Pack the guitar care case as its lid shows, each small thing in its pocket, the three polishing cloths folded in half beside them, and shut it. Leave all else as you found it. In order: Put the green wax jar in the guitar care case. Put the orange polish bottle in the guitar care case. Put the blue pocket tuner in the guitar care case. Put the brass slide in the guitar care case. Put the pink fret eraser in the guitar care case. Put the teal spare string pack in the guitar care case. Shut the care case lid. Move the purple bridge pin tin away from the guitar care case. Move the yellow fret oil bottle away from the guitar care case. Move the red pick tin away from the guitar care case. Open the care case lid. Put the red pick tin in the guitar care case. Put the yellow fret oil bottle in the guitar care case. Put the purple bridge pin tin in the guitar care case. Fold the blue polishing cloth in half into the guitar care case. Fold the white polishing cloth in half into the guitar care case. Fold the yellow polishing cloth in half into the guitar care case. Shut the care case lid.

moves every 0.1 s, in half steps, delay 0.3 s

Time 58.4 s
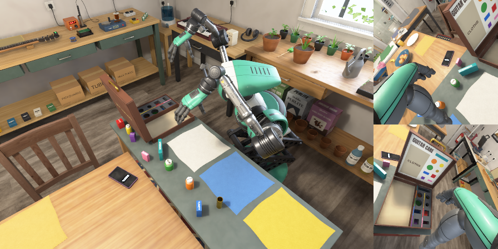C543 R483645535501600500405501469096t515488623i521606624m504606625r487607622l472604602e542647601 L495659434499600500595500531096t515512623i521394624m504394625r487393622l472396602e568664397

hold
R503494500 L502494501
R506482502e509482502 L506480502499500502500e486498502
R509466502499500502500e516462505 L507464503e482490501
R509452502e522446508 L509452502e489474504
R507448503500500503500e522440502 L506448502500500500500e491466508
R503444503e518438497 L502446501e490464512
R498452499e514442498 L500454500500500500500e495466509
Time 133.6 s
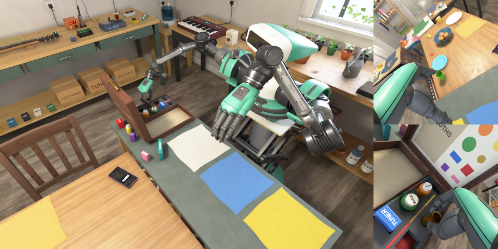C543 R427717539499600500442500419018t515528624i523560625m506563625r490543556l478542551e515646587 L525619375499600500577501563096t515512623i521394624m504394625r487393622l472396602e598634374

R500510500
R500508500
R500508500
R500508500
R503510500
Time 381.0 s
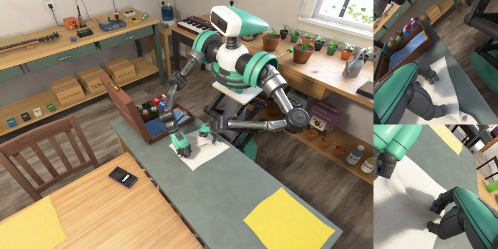C543 R485733444499600500563501423022t515528624i523565626m506565625r491540566l478539559e474685543 L518731467500600500563500422056t515488625i524418625m506418625r490460566l478461559e614680443

L500506500
L500508500
L500510500
L500510500t500501500
L503510500
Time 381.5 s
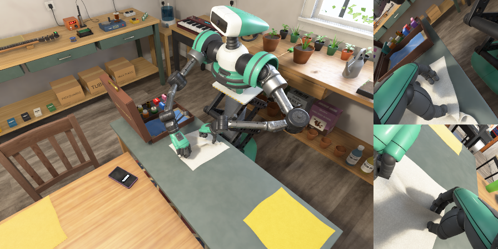C543 R484733444499600500563501423022t515528624i524566625m506565625r491540566l478539559e474685543 L518732467500600500563500422055t515488625i524418625m506418625r490460566l478461559e614680443

Ri499500500
Lt500501500
L501508498
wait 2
L500508500t500502500
L497506503i499500500
L495506509
L492504514
L489504517m500498501
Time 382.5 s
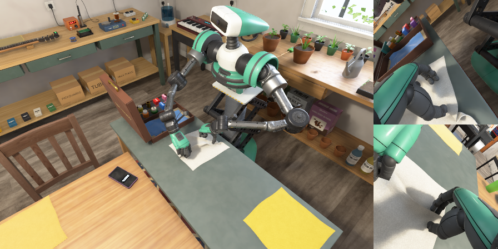C543 R485733444499600500563501423022t515528624i523566625m506565625r491540566l478539559e475685543 L518732467500600499563499422056t515488624i524418625m506418625r490460566l478461559e614681443

L489504520t500498501
Ri501500501 L489504520t501496501i501497501m500497501
L489504520i501496501m500496501
L489504520t501495500i501501500m500501500
Ri500501500 L490504515t501489499i500504499m500505499r500500498l501500499
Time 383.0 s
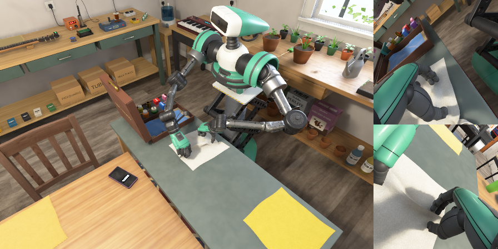C543 R485733444499600500563501423022t515528624i523565625m506565625r491540566l478539559e474685543 L516732470500600499563499422059t514494624i523419625m506420625r490460566l478461559e611683443

L493504512t501481498i500508499m500509498r500500497l501499497
L495502509t501480498i499508499m500508498
Lt501486499i500506500m500506500r500500497l501500497
Ri500501500 Lt501494500i500504500m500504501r500500497l501500498
L500502500502500501500t500500501m500503501l500500498
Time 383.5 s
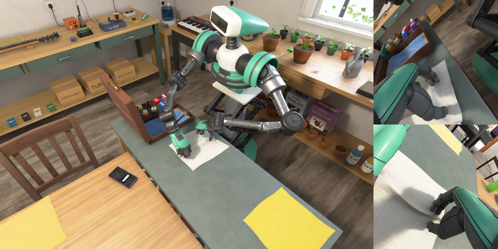C543 R485733444499600500563501423021t515528624i524565626m506565625r491540566l478539559e474685543 L514732474500600499563499422044t515485624i523426625m506426624r490459564l479460557e609685443

Li500503500r500500497l500500498
Lm500502500r500499498l500499498
Lr500499500l500499500
Ri500500499 L499504502t500502500i500499501m500500501l500500501
L497504503t500507500i501492501m500492501r500500502l500500502
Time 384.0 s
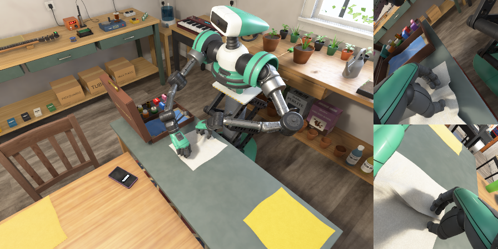C543 R485733444499600500563501423022t515528624i524566626m506565625r491540566l478539559e474685543 L514732474500600500563500422030t515477624i523432625m506432624r490460560l479460554e609685444

L496504505t500512501i501485501m500485501r500500502l500500503
L496504505t500513500i500484500m500484500r500500502l501501505
Ri500500501m500501500 L496504505t500513500i500486500m500487500r500500502l501502503
L496504505t500513500i500491499m500494500r500500502l501501503
Lt500512500i500497500m500498500r500500502l500500501
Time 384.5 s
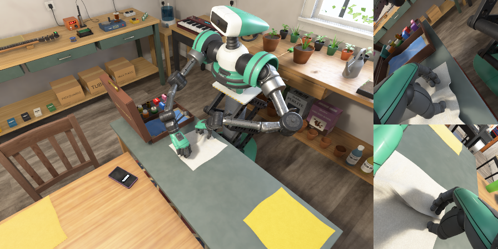C543 R485733444499600500563501423022t515528624i524566625m506565625r491540566l478539559e475685543 L513732475500600500563500422048t515482624i524420626m506420626r490459562l478460557e608686444

Lt500511500i500501500r500500502
Lt500510499
Li500502500r500501501
Lr500501501
Lt500494501i500502500m500503500
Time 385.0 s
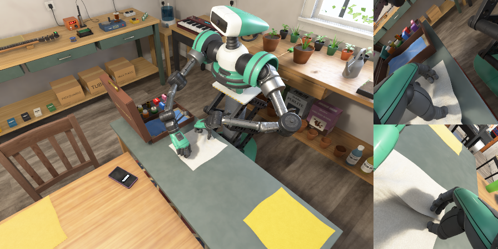C543 R485733444499600500563501423022t515528624i524565626m506566625r491540566l478539559e474685543 L512732476500600500563500422064t515493624i524414625m506414625r490459565l478461560e607686444

Lt500481500i499507500m500508499r500500498l500500498
L500502500t501470498i499512499m500513498r500500497l501500497
Lt502468496i499513499m500513498r500500497
Ri500501500 Lt501479497i500510499m500509499r500500497l501499497
Lt501490498i500509499m500508500r500500497
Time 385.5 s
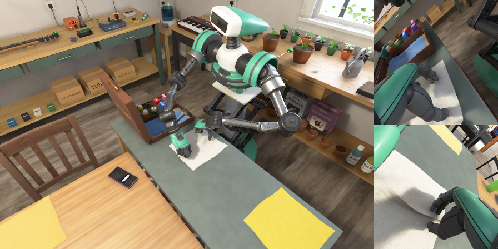C543 R485733444499600500563501423022t515528624i524565625m506566625r491540566l478539559e475685543 L513732476500600500563500423051t515487624i523420625m506422624r490460564l479461558e608686444

Lt499500501i500507500r500500497l500500498
Lt499503502m500503501r500500497l500500498
Lt499504502l500500498
Lt500503501m500501501r500499498l500499498
Lt500503501r500498500l500499500
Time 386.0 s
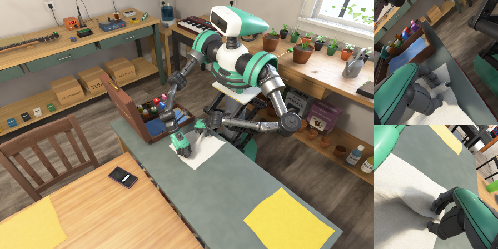C543 R485733444499600500563501423022t515528624i524565625m506566625r491540566l478539559e474685543 L512732476499600500563501422020t516467622i523430625m506434624r490460560l479460554e607686444

Lt500503501r500498501l500500501
Li501503500r500500503l500501502
Lr500500503l501501503
Lr500501503
Lr500500503l500500502
Lt499503501l500500502
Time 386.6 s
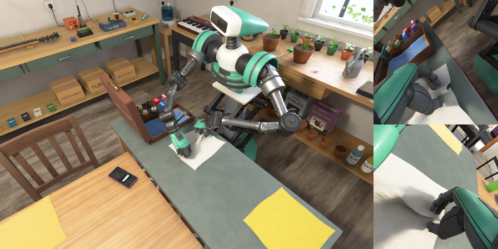C543 R485733444499600500563501423022t515528624i524565625m506566625r491540566l478539559e474685543 L512732476499600500563501422022t516470624i524432625m506435625r491459561l479460555e607686444

L502504501t499510502i500495502m500493502
L500506503t499526502i500479502m500476503r499500502l500500502
L499506502t499539500i500468501m500463501
Lt500537499i500463498m500466499
L501506498t501535494i500473494m500472496r500501501l500501501
L503498497t501529492i500490497m500485496
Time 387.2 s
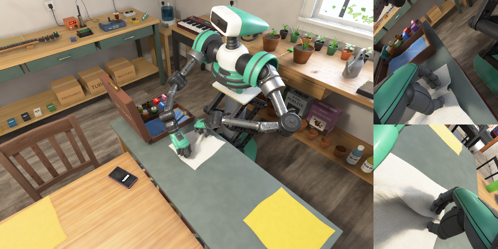C543 R485733444499600500563501423022t515528624i524565625m506566625r491540566l478539559e475685543 L512732476499600500563501423031t515474625i524430627m506427626r490459564l479460558e607686444

L503488497t501521492i500499500m500493498
L500482500t500503499m500503501l501500500
L499486502t500493503m500506502
Lt500490504
Lt500493503
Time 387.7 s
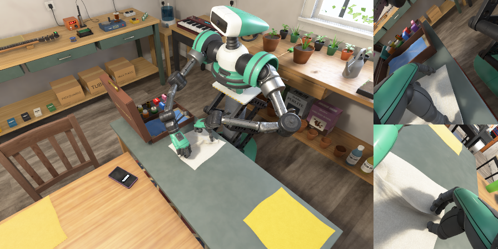C543 R485733444499600500563501423022t515528624i524565625m506566625r491540566l478539559e474685543 L512730476500600500563500422096t516523619i524393624m506387623r490460566l478461560e607686443

Lm500501500
hold
Ri501501500
L504494498
L509488495502500501500
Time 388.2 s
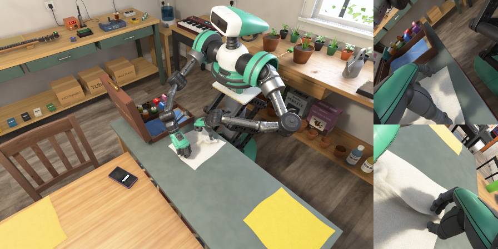C543 R485733444499600500563501423022t515528624i524565625m506566625r491540566l478539559e474685543 L512729476500600500563500422096t515513623i524394624m506393625r490460566l479461560e607686443

L516480490503500503500
L523476485505500504500
Ri500501500 L529482480505500504500
L533494478506500502500
Ri499500500 L532504477504500501500
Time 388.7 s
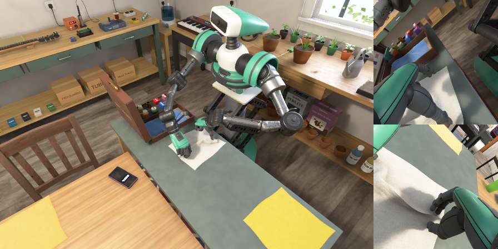C543 R484733444499600500563501423022t515528624i524565625m506566625r491540566l478539559e474685543 L514726475498600502563502422096t515512623i524394624m506393625r490460566l479461560e611682443

L528512478502500501500
L520520485502500501500
L516522490
Ri500500501 L509518495
L504512498
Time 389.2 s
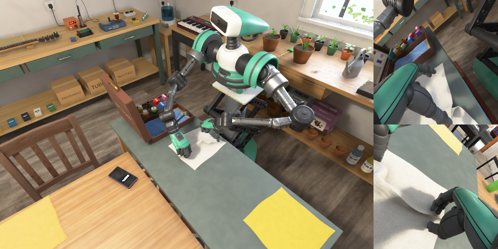C543 R485733444499600500563501423022t515528624i524565625m506566625r491540566l478539559e474685543 L522726470496600505563506422096t515512623i524394624m506393625r490460566l479461559e620675444

hold
hold
L500500500
Ri500501500
L500502500
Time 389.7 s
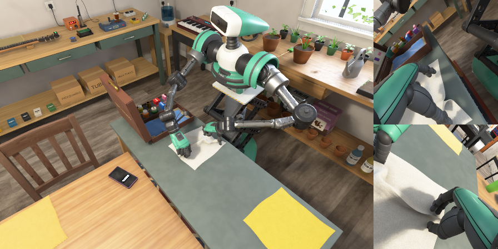C543 R485733444499600500563501423022t515528624i523565626m506566625r491540566l478539559e474685543 L524730468496600505563507422096t515512623i524394624m506393625r490460566l479461559e621675444

hold
L500504500
hold
Ri501501499 L500502500
L500502500
L499504502
L499504502
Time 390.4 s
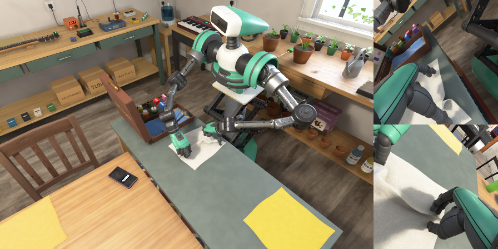C543 R485733444499600500563501423022t515528624i523565626m506566625r491540566l478539559e474685543 L524731468496600505563507422096t515512623i524394624m506393625r490460566l479461559e621675444

Ri499500501
Ri499499501 L500502500
L500504500
hold
Lt499499500
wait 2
Lt500499501
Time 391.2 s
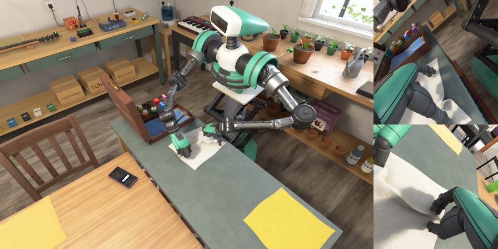C543 R485733444499600500563501423022t515528624i524565626m506566625r491540566l478539559e475685543 L524731469496600505563506422096t515513623i524394624m506393625r490460566l479461559e621676444

Ri500500499 L504502495
L505504491t500498500
L508504486
L511504480
Ri500500501 L512504479t499503499
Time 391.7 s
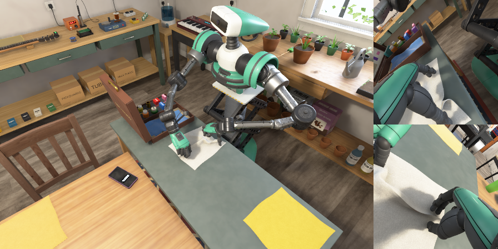C543 R485733444499600500563501423022t515528624i524565625m506566625r491540566l478539559e475685543 L524731468496600505563506422096t515512623i524394624m506393625r490460566l479461559e621675444

L514504476t498506499
L514504476t498508498
L512504476t499507498
L512504476t500507498
L513504477
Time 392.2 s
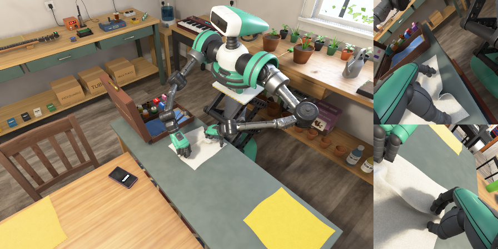C543 R485733444499600500563501423022t515528624i523565625m506566625r491540566l478539559e474685543 L527731464496600505563506422096t515508624i524394624m506393625r490460566l479461559e623672445

L512504479t500506498
Ri500501500 L509504482
L507504488t500504498
Lt500504499
Ri501502500 Lt500503499
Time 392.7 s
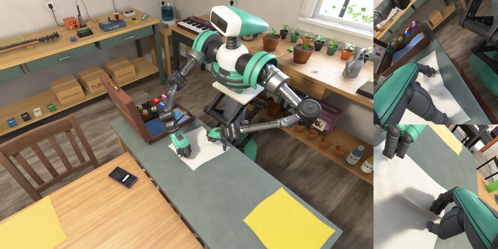C543 R485733444499600500563501423022t515528624i523565626m506566625r491540566l478539559e474685543 L529731459496600505563506422096t515511623i524394624m506393625r490460566l479461559e625670445

Lt501502499
Lt501502499
Lt501501500
Ri500501500 Lt501500500
Lt501499501
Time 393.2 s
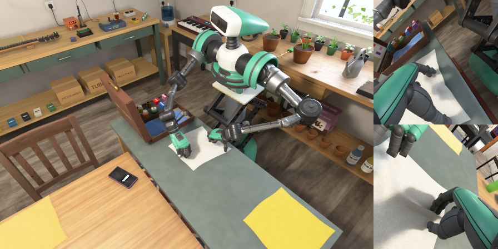C543 R484733444499600500563501423022t515528624i524565625m506566625r491540566l478539559e474685543 L530731457496600505563506422096t515511622i524394624m506393625r490460566l479461559e625669445

Lt501498501
L499502502t501498501
L495500503t501497501
L488494508500500500500
Ri499500501 L483490512498500499500t500491503i500505501m500502500
L479488517498500499500t499488501i500511501m500508500
L478488518497500497500t499488500i500514501m500512500
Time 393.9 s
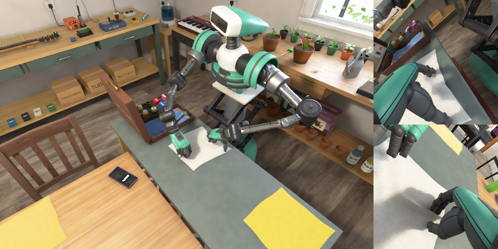C543 R485733444499600500563501423022t515528625i524566625m506566625r491540566l478539559e474685543 L529731458497600504563506422096t516509624i524394624m506393625r490460566l479461559e624670445

L476490517i500512500m500512500
L476492517498500499500t500493499i500511500m500512500
L476494517498500499500i500504500m500512500
L479496517497500500500t500495500i500505500m500505500
Ri500501500 L486498512497500500500m500505500
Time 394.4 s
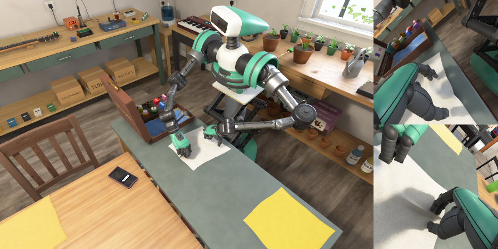C543 R485733444499600500563501423022t515528625i523565626m506566625r491540566l478539559e474685543 L524729462498600502563503422071t515495625i524411625m506407625r490460566l479461559e620675444

L492498507498500499500t500494500m500502500
Ri501500499 L495498503t500499500
L497500500t500495500i500503500m500503500
L500506500t500502500i500501500m500501500
L500512500
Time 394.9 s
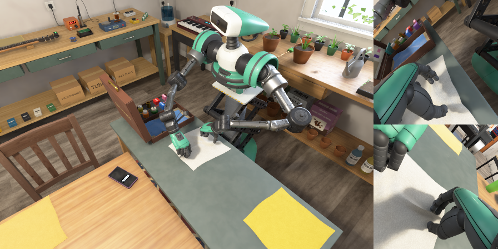C543 R485733444499600500563501423022t515528625i524566625m506566625r491540566l478539559e474685543 L520728465499600501563501422055t515487624i524417625m506416625r490460566l479461559e615679443

L500514500
L500514500
Rt499500500
hold
hold
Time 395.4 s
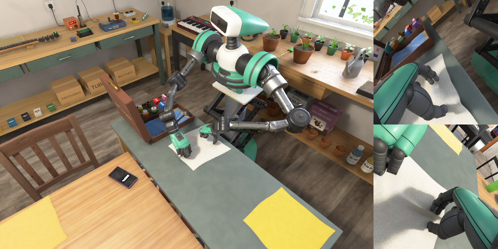C543 R485733444499600500563501423022t515528625i524565625m506566625r491540566l478539559e475685543 L519730465499600501563501422056t515489624i524418625m506418625r490460566l479461559e615680444

L502502501
L502504501
L500508500
L500508500
L500510500
Lt499500500
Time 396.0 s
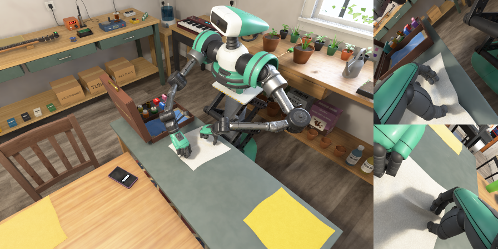C543 R485733444499600500563501423022t515528625i524565625m506566625r491540566l478539559e475685543 L519732465499600501563501422056t516489624i524418625m506418625r490460566l479461559e615681444

hold
L501508498t499499500
hold
Rt501500500
L500506500
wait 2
Lm501500500
L500508500t499496500i500503500m500503500
Lt500491500i500508500m500508500
Lt500488500i500512500m500512500
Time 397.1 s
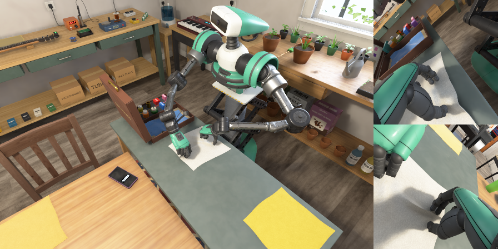C543 R485733444499600500563501423022t515528625i524565625m506566625r491540566l478539559e475685543 L519732465500600500563500423056t515489624i524418625m506418625r490460566l479461559e615681444

Lt500496500i500512500m500512500
Lt500498500i500501500m500502500
Lt500491499i500502499m500501499r500500499l500500499
Lt500485499i499504499m500502499r500500497l500500497
Lt500484499i499505499m500504499l501500497
Lr500500497
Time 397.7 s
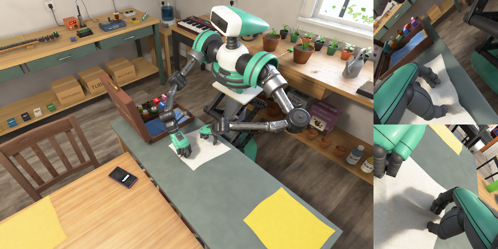C543 R485733444499600500563501423022t515528625i524565625m506566625r491540566l478539559e475685543 L519732465499600500563500423046t515489624i524428626m506428625r490460566l479461559e615681444

Lt500485498i500503499m500502499r500500497l501499497
Lt500485498m500502499
Li500502500m500502500r500500497l500500498
Li500502500r500499497l500500498
L497504503t500486498i500502500l500500498
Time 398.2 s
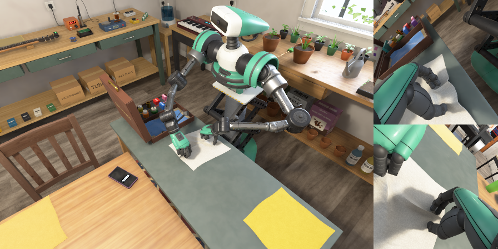C543 R485733444498600500563501423022t515528625i524565625m506566625r491540566l478539559e475685543 L520732464500600499563500423037t515485624i523433624m506432624r490460561l479460555e615681444

L497502503i500503500m500502500r500499498l500499498
L499498502t501491499i500503500m500503500r500499498
Rt499500500 L502496501i500503500l500499499
Lt500495500i500503500m500503500r500499499l500499499
L500498500t500496500i500503500m500503500r500499499l500499499
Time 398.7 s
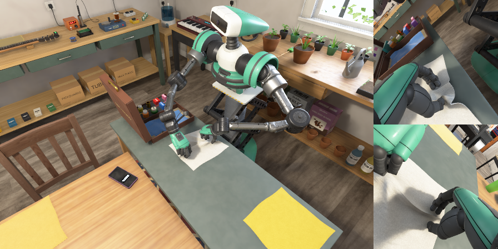C543 R485733444499600500563501423022t516528624i524565625m506566625r491540566l478539559e474685543 L519732465500600500563501422022t516472623i523436624m506434624r490459557l478460552e615681444

Lt500496499i500504499m500504499
Lt500497500i500503500r499499499
Lt500500501m500502500r499499500
Lt499503501i500500501m500500501r500500501l501500501
Lm500500501r500501503l501501502
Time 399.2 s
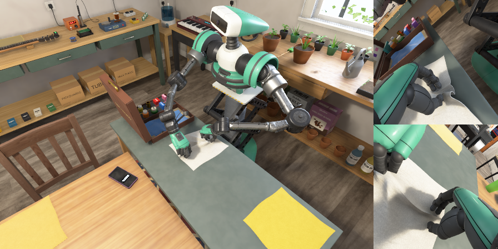C543 R484733444499600500563501423022t515528624i524565625m506566625r491540566l478539559e474685543 L519731465499600501563501422011t516466622i523441624m506439623r490458556l478459551e615681444

Lr500501503l501501503
Lr500501504l500501503
Lt500502501r500501503l500501503
Rt500505500i499497500m500495500 Lt500497500i500502500m500502500r500501503l500501503
R500498500 Lt501488497i499506498m500506498r500500501l501500501
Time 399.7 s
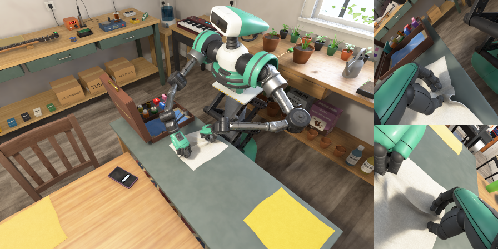C543 R485733444499600500563501423022t515528624i524565625m506566625r491540566l478539559e474685543 L519731465499600501563501422013t515468623i523441625m506439624r490459559l479460554e615681444

Rt500505500i500497501m500495500e494492501 Lt502479492i499511496m499510496r500499498l501499499
Rt500505500i500497501m500495500 Lt502480492i499511496m499510496l501499498
Rt500505500i500496500m500495500 Lr500500497l500499498
Rt500505500i500494500m500495500 Lr500499497l500500498
Rt500505500i500493500m500495500 Lt502485494i498509497m500507497l500500498
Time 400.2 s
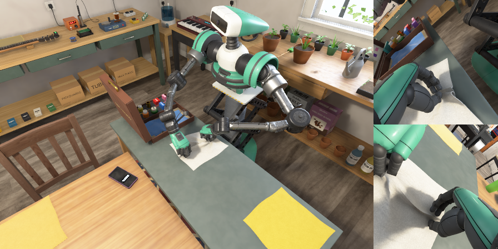C543 R484733444498600500563501423012t515534625i524562626m506560625r491540566l478539559e474684543 L519731465499600501563501422000t516459621i523445624m506446622r490459560l479460555e615681444

Rt500505500i500494500m500495500 Li497510497m500508497r500499498l500499498
Rt500505500i500493499m500495500 Lr500499498
Rt500506500i500493499m500494500 Lt503484494i497511496m499508497l500499499
Rt500507499i500493499m500493499 Lt503483493
Rt500504498i499495499m500497498 Li498512495m499508496
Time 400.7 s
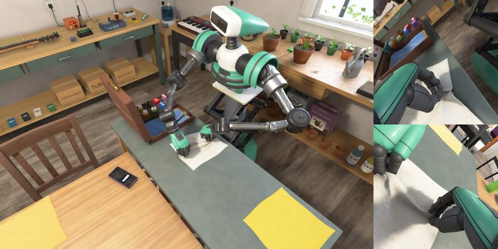C543 R485733444499600500563501423000t515540625i524554626m507554626r491540566l478539559e474684543 L519731465499600501563501422000t515459621i523446625m506447623r490457557l478458552e615681444

Rt501515495i497493497m499491495r499501499l501500499 Lt503482493m500509496
Rt502526491i496489496m498487493r500500497l501500497
Rt503533487i495486494m498484492
Rr500500497l501500497 Lt503482492
Rm498483491r500500497l501500497 Li497513495m499510495
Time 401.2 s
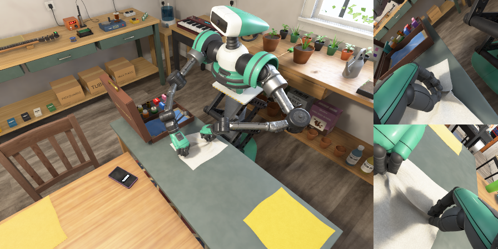C543 R485733444499600500563501423000t515539626i524552626m507553627r490540565l479539558e474684543 L519731465499600501563501422000t514459622i523446625m506448624r490457556l478458551e615681444

Ri499484493
Rm500484491r500500497l500500498 Lt503481492
Rr500500497l500500498
Rl500501498
Ri494486494r499501498 Li498513495
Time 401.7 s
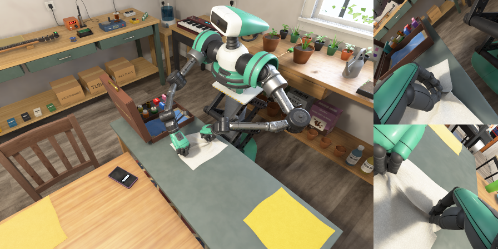C543 R484733444498600500563501423000t516541626i523552626m508553627r491540561l480539554e474684543 L519731465499600501563501422000t514459622i523446625m504448624r490457556l478458551e615681444

Ri494486494l500501499
Rl500501499
Rr500501499l500501499 Lm501510495
hold
R500496500r500502499l500501499 L500496500i497513495
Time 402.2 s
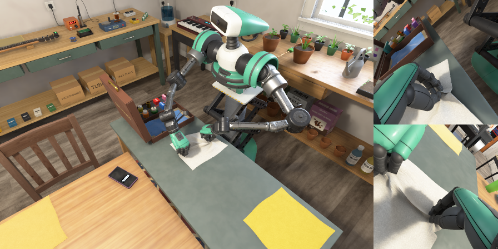C543 R484733444499600500563501423000t515541626i523552626m505551626r490541557l479541552e474684543 L520731465499600501563501422000t514459622i524447625m504448624r490457556l478458551e615681444

R500490500 L499490502t504480492
R500478500e486482502 L497478503m500510495
R500468500e483476502 L496468505498502499500t504479491
R500462503 L496462505m499511495
R500462503500500497500 L495462506
R497462503 L493462505i495513495m499511494
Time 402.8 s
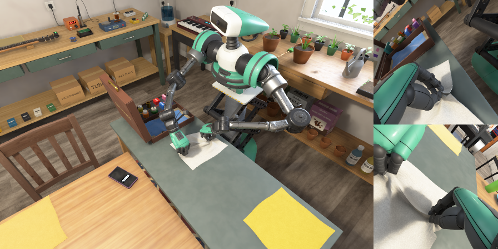C543 R485731444499600500563501423000t515541626i523552626m505551626r490542556l478542551e472682543 L519729465499600501563501422000t514458623i525449625m506448624r490457556l478458551e615680444

R497462503 L493464505
R497462503 L493464505t504479491m500511494
R496464505 L494464508t504478490i496513494
R495464503 L491464508i496514494
R492464504 L491464508
